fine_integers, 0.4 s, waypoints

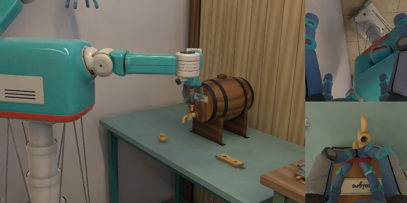R 360 -583 217, 3 0 -100, 100 5 3, 11, tips 0 -10 122, 12 0 121, 0 15 123, -16 0 122. L 350 -57 641, 0 0 -100, 0 -100 0, 126, tips 0 73 123, 73 0 123, 0 -73 123, -73 0 123. Base. Camera -1355 -784 705, 94 21 -28, 22 -97 1
36017,-58349,21740,21468,22671,335,1142,0,-950,12161,1213,0,12104,0,1532,12317,-1646,0,12178,35028,-5742,64089,31401,10,-2,12610,0,7273,12311,7280,0,12308,0,-7279,12308,-7280,0,12308,0,0,0

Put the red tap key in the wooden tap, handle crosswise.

36318,-57869,21540,21438,22655,396,0,-100,2155,9359,-2687,200,8103,-100,-2967,6917,2654,200,7578,34975,-5699,64173,31401,9,8,12610,0,7273,12311,7279,0,12308,0,-7279,12308,-7280,0,12308,-10,-1,0
